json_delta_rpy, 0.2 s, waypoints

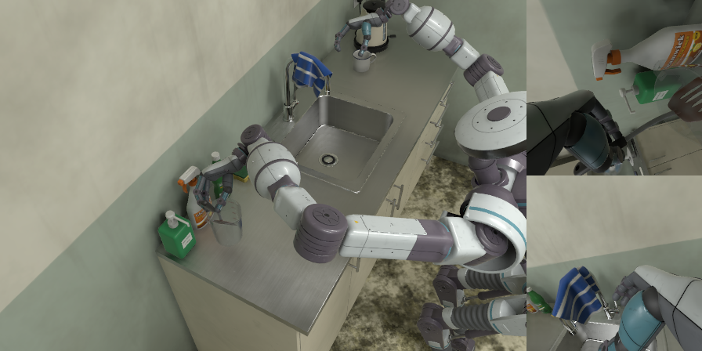R 776 -448 315, 1 73 -68, 100 -2 0, 81, tips 21 7 153, 30 108 154, 6 108 154. L 829 460 259, -30 84 -45, -94 -34 -2, 14, tips 22 -37 154, 31 -70 155, 6 -72 154. Camera 119 1133 1397, 41 -55 -73, -85 -52 -8

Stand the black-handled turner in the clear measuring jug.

{"right": {"position": {"x": -0.2, "y": 0.4, "z": 0.6}, "thumb": {"thumb_x": 0.4, "thumb_y": -0.8, "thumb_z": -0.3}, "index": {"index_x": 0.2, "index_y": -0.4, "index_z": -0.3}, "middle": {"middle_x": -0.1, "middle_y": -0.3, "middle_z": -0.2}}, "left": {"position": {"x": -0.7, "y": 1.7, "z": -22.0}, "rotation": {"roll": -2.0, "pitch": -0.6, "yaw": 0.0}, "grip": 0.00, "thumb": {"thumb_x": 3.4, "thumb_y": -28.2, "thumb_z": -9.1}, "index": {"index_x": -2.2, "index_y": 17.7, "index_z": -7.4}, "middle": {"middle_x": 0.5, "middle_y": 8.1, "middle_z": -3.8}}}
